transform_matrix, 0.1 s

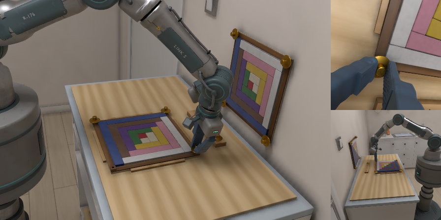R 616 -253 851, 0 26 -97, 0 97 26, 14. Base. Camera 172 -997 1446, 35 80 -49, 93 -37 6
matrix: -1.000 0.005 0.002 0.616 0.005 0.966 0.260 -0.253 0.000 0.260 -0.966 0.851; gripper: 0.014
base: 0.000 0.000 0.000

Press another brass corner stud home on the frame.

matrix: -1.000 0.005 0.001 0.617 0.005 0.965 0.261 -0.252 0.000 0.261 -0.965 0.851; gripper: 0.009
